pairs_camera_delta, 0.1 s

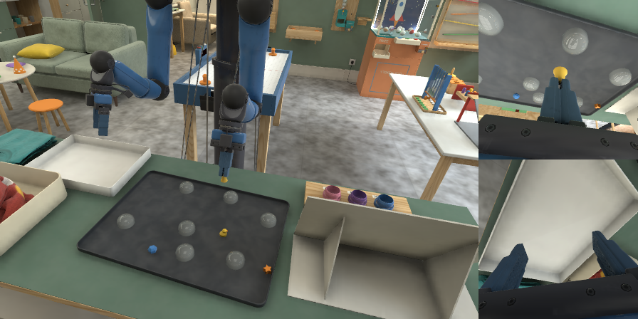R -486 -108 1026, -16 95 28, 55 32 -77, 94. L -45 38 877, -14 98 13, 97 17 -17, 4. Base. Camera 625, 4 -84 -55

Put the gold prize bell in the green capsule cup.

R: position x=+0 y=+0 z=+0 | L: position x=+53 y=+3 z=-14 rotation rx=+0.0 ry=+0.0 rz=-0.4 grip=-4 | base forward=+0 left=+0 turn_left=+0.0
